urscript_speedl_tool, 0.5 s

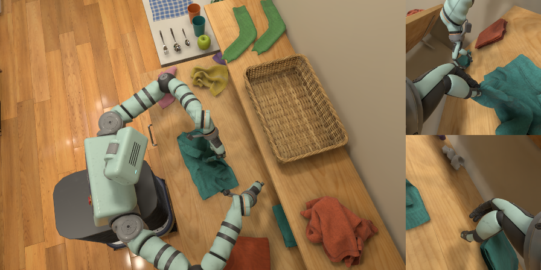R 172 1245 249, 6 100 7, 71 -9 70, 34, tips 13 16 105, 17 62 105, 4 62 105. L 26 1194 393, 5 100 -7, -66 8 75, 0, tips 12 -32 106, 17 -43 106, 5 -43 106. Base. Camera 2130, -3 93 38, 100 4 0

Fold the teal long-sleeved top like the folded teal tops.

speedl(in_tool([0.000, 0.000, 0.000, 0.00, 0.00, 0.00]), a=5) # right
rq_move(147) # right
set_thumb([0.000, 0.000, 0.000]) # right
set_index([0.000, 0.000, 0.000]) # right
set_middle([0.000, 0.000, 0.000]) # right
speedl(in_tool([-0.056, -0.005, -0.023, 0.18, -0.04, -0.21]), a=5) # left
rq_move(255) # left
set_thumb([0.000, 0.000, 0.000]) # left
set_index([0.000, 0.000, 0.000]) # left
set_middle([0.000, 0.000, 0.000]) # left
set_base([0.000, 0.000, 0.000])
